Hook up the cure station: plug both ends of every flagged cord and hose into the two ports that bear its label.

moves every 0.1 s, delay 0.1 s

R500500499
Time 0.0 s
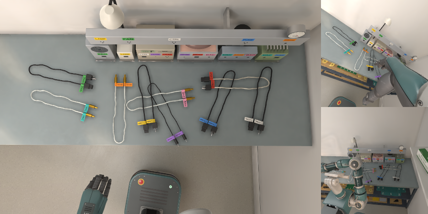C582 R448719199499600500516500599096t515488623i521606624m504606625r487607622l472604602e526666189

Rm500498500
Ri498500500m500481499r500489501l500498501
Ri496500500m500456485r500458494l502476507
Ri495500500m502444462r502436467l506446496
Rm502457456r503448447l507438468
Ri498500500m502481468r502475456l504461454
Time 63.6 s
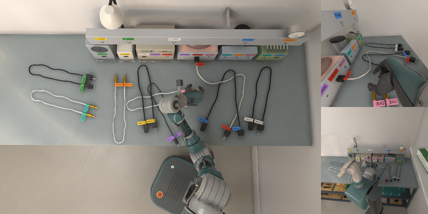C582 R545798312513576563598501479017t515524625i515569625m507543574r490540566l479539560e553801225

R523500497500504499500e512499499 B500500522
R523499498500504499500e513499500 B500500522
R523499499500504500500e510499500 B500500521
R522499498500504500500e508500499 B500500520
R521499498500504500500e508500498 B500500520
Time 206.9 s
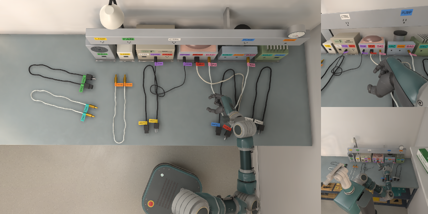C582 R563795290437577509515500599024t515520624i515574626m506543574r490540566l479539559e593773180

R519501489500481500500e506494512
R519501489500481500500e499503516
R519502488501481500500e498504518
R518503488501481500500e503497519
R519504488500481499500e507491520
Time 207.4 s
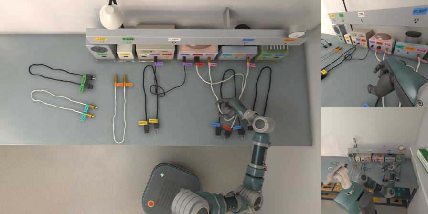C582 R575796284437577488480499598024t515520624i515574626m506543574r490540566l479539559e595771185

R519504488500481499500e506492523
R519504488500481499500e502497525
R518506488500481499500e502495526
R518506488500481500500
R519507488499481500500
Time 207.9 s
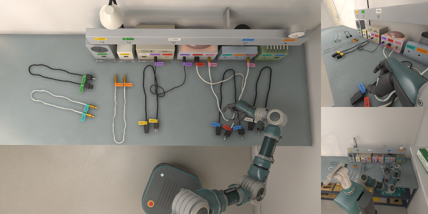C582 R586799277446577467447499585024t515520624i515574626m506543574r490540566l479539559e597768196

R519508488499481499500
R517510488500481499500e506483525
R516512488500482499500e504484525
R514510490500485499500
R510508492500489500500
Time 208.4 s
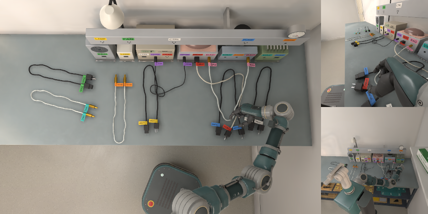C582 R597805270461577450421500561024t515520624i515574626m506543574r490540566l479539559e600759209

R505504495500494500500
hold
hold
R498500499
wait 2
R497500500
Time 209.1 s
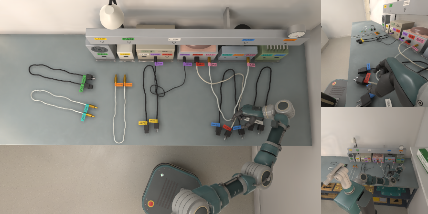C582 R599806268464577448418500557024t515520624i515574626m506543574r490540566l479539559e600758211

R496500501
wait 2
R498500499
hold
R498500497
R493505491
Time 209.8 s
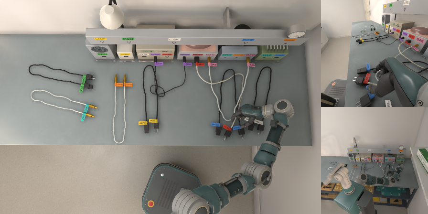C582 R598806269464577448418500557024t515520624i515574626m506543574r490540566l479539559e600759212

R488511483500500501500
R485517476500500502500
R484521475500500503500
R487521482
R493518490
